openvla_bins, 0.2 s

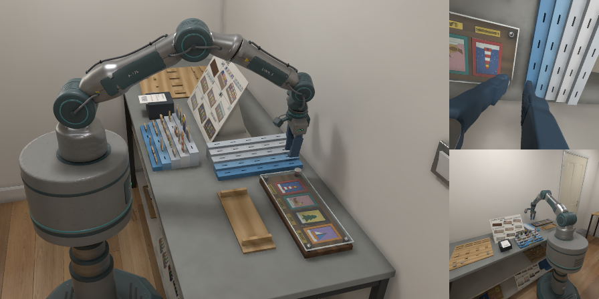R 230 -6 1670, -6 77 64, -15 -64 75, 29. Base. Camera 974, 3 -85 -52

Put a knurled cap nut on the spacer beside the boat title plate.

94 99 135 128 127 127 83 128 128 128
